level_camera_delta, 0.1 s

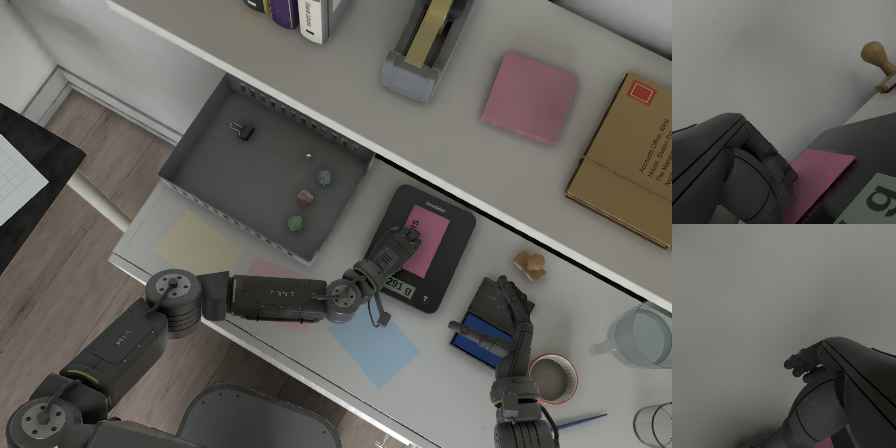R 206 1007 150, -65 20 73, 76 7 65, 81, tips 13 -10 103, 18 89 104, 3 90 105, -11 90 102, -24 88 86. L 153 1327 316, 48 74 47, -53 67 -51, 0, tips 18 -37 67, 14 -42 105, 5 -37 63, -9 -33 55, -19 -32 50. Camera 1353, 0 97 26, 100 0 0

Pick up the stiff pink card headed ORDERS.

R500500500500500500500 L485501475500500500500t500500500i500502499m500500500r500500500l500500500
